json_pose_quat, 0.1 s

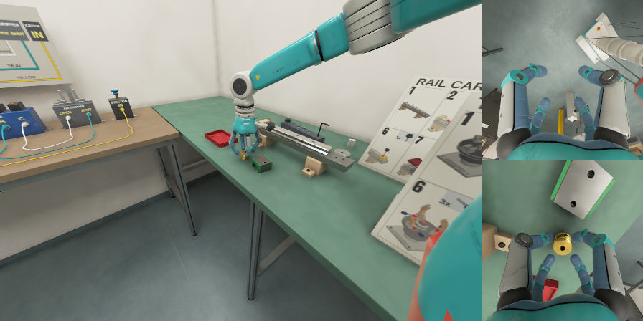R 536 -372 33, -1 -1 -100, 42 91 -1, 41, tips 0 -28 123, 27 0 123, 0 27 123, -27 0 123. L 400 320 399, 0 0 -100, 0 -100 0, 66, tips 0 40 123, 39 0 123, 0 -39 123, -39 0 123. Base. Head -38 33. Camera 147 -54 318, 66 -51 -55, -61 -79 0
{"right": {"position": [0.536, -0.372, 0.033], "rotation": [0.002, -0.217, -0.976, 0.007], "gripper": 0.041, "thumb": [0.000, -0.028, 0.123], "index": [0.027, 0.000, 0.123], "middle": [0.000, 0.027, 0.123], "ring": [-0.027, 0.000, 0.123]}, "left": {"position": [0.400, 0.320, 0.399], "rotation": [0.000, -1.000, 0.000, 0.000], "gripper": 0.066, "thumb": [0.000, 0.040, 0.123], "index": [0.039, 0.000, 0.123], "middle": [0.000, -0.039, 0.123], "ring": [-0.039, 0.000, 0.123]}, "base": [0.000, 0.000, 0.000], "head": [-0.656, 0.576]}

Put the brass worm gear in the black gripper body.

{"right": {"position": [0.535, -0.373, 0.025], "rotation": [0.002, -0.216, -0.976, 0.007], "gripper": 0.042, "index": [0.028, 0.000, 0.123], "middle": [0.000, 0.028, 0.123], "ring": [-0.028, 0.000, 0.123]}, "left": {"index": [0.040, 0.000, 0.123], "middle": [0.000, -0.040, 0.123], "ring": [-0.040, 0.000, 0.123]}, "base": [0.000, 0.000, 0.001], "head": [-0.653, 0.576]}
